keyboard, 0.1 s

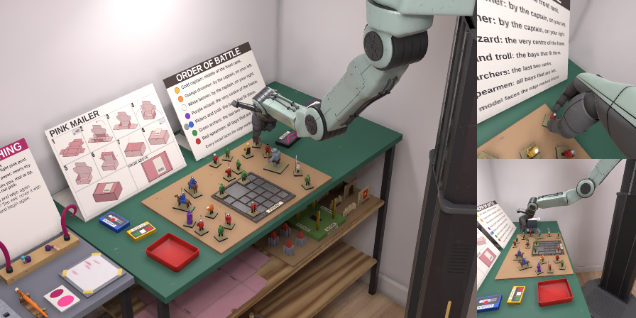R 54 1314 2141, -18 98 10, 31 -4 95, 9, tips 19 36 149, 21 76 150, 8 52 90, -13 48 79. Base. Camera 1370, -1 55 83, 100 1 0

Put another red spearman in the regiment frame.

> f1 s1
